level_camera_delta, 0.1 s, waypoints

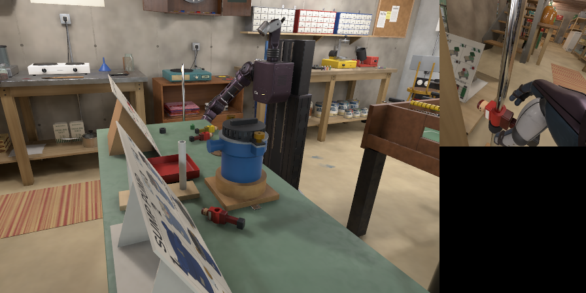R -202 784 1572, 18 87 -45, -90 -4 -43, 56, tips 13 5 105, 20 74 105, 5 74 105, -8 34 53, -18 33 48. Base. Camera 1245, 1 37 93, 100 -3 0

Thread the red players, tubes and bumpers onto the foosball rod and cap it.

R500499501t500500500i500499500m500501500r500500502l500500501 B500500500
